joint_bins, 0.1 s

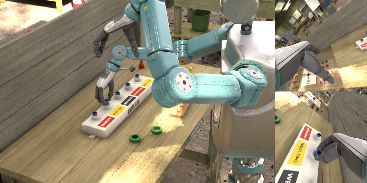R joints 59 22 -36 55 65 -67 -43, 629 -203 88, 0 0 -100, 62 79 0, 16, tips 15 30 125, 24 63 125, 7 60 126. L joints 115 45 -54 100 81 -114 49, 458 251 530, 0 0 -100, -100 0 0, 96, tips 15 12 123, 21 -106 124, 4 -106 125. Torso joints 333. Base. Camera 180 1476 1087, 15 -86 -48, -99 -16 -2

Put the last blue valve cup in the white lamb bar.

128 127 128 126 128 129 127 34 128 127 128 128 128 128 128 129 128 128 128 128 128 128 128 128 255 128 128 128 128 128 128 128 128 128 128 128 128 128
